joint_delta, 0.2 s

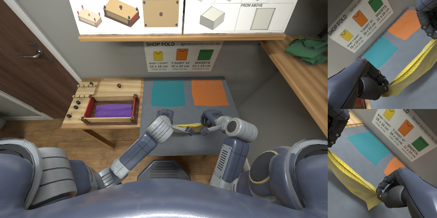R joints 38 -20 -20 132 12 -81 -30, 337 -212 154, 0 0 -100, 99 17 0, 0, tips 14 44 124, 23 53 125, 1 50 127, -13 47 121, -28 49 110. L joints -55 2 2 116 -24 -90 37, 338 -21 155, 0 0 -100, -98 18 0, 0, tips 15 -39 125, 21 -50 126, 4 -48 126, -12 -47 122, -28 -49 109. Torso joints 661. Base. Head 0 60. Camera 98 0 725, 50 0 -87, 0 -100 0

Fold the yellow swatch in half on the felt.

R475469462513451530540500t505533482i497483491m504487493r500500500l500501500 L518461513540516509475500t505462480i497522489m501512494r500500500l500500500 B500500500
